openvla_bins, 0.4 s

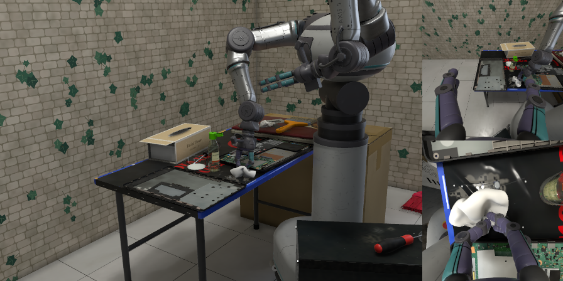R 92 86 1272, -16 99 0, -77 -13 62, 0, tips 0 -5 95, 8 -2 97, -8 5 92. L 144 -122 948, -72 23 65, 64 -15 76, 83, tips 0 50 96, 8 -49 97, -8 -49 97. Camera 448, -4 -96 -28

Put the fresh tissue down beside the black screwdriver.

132 130 127 129 128 123 0 128 128 128 128 128 128 128 128 128 127 128 127 128 128 128 255 128 128 128 128 128 128 128 128 128
